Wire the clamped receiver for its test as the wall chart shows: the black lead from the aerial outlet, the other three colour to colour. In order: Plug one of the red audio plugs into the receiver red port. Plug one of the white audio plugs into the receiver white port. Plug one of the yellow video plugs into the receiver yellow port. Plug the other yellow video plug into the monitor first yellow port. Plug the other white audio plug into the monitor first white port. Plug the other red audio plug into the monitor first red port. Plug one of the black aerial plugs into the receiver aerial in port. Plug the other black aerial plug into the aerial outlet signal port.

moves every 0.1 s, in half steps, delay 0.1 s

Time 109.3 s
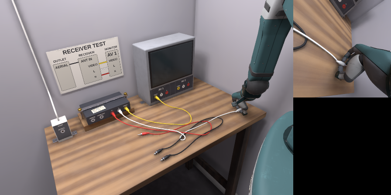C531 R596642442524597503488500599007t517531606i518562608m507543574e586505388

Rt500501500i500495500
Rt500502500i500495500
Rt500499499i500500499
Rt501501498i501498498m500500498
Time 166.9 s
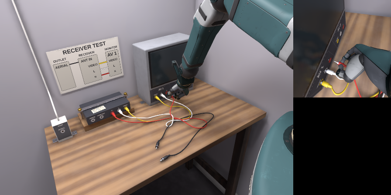C531 R518632468430567526571558541000t518535607i519555608m506545562e549511389

R491502511482498495500
R491500511487498495500
R493500508
R495500509
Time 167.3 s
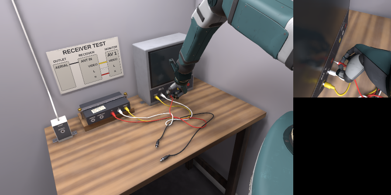C531 R516633469432572518572559536001t518535607i519555608m506545562e549514390

R495500509500500500500
R496500507
R497498505t501511495i501490494m500500501
Rt502513493i502488492
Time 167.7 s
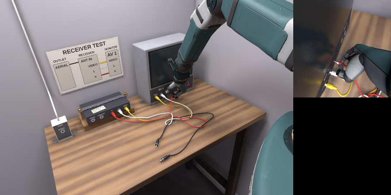C531 R516633471433572517572560535001t518535607i519556608m506545562e548515390

R498500503t502514492i503487491
Rt502516491i503485490
Rt503518489i504484489
R499500502502502501500t502516491i503485490
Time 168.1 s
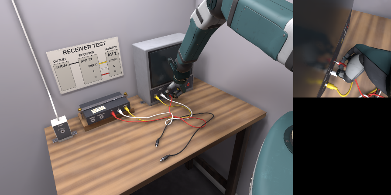C531 R516633471433572517572559535000t517535606i519555608m506545563e548515390

R502498501509508505500t502512494i502488493
R502498501511510509500t502510495i502491495
R502496501509510508500t501508496i501492495
R501496503507506504500t501507497i500493496
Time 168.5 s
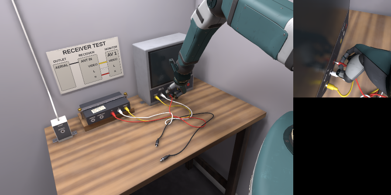C531 R516633471431569523572560535001t518535607i520556609m506545563e548514390

R500498504503502502500t501506497i500494496
Ri500494497
Rt501505497i500495497
Rt501505498
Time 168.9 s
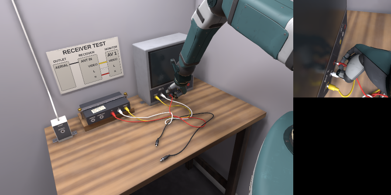C531 R516632471430566527571561535001t517535607i519556608m506545563e548514390

Rm500499501
Rt501504498i501496498
R496498502t502509495i502492495m500499502
R494498506t503515491i503486491m500500502
R494498510t504520488i504482487m500500501
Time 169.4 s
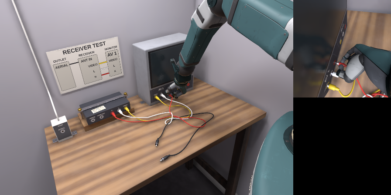C531 R516632472430566527571561535000t517535606i519556608m506544564e548514390

R493496512m500501499
R491498511
R493498512m500500498
R492498514m500500499
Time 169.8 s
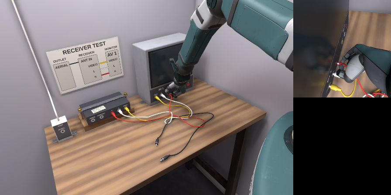C531 R515632473430566527571561535000t517535606i518556608m506545564e548514390

R490496513500500500500
R490496513
R493498512
R496498511
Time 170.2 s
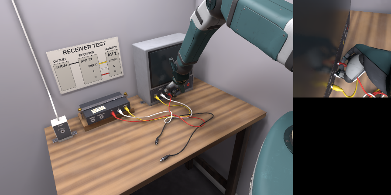C531 R514632474430566527571561534000t517535606i518556609m506545563e548515390

hold
R494500510
R491500511
hold
R490498513
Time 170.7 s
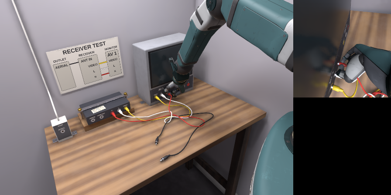C531 R514632474430566527571561534000t516535606i518556609m506545563e548516390

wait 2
R494498510
R496498507
R498498503
R500498500
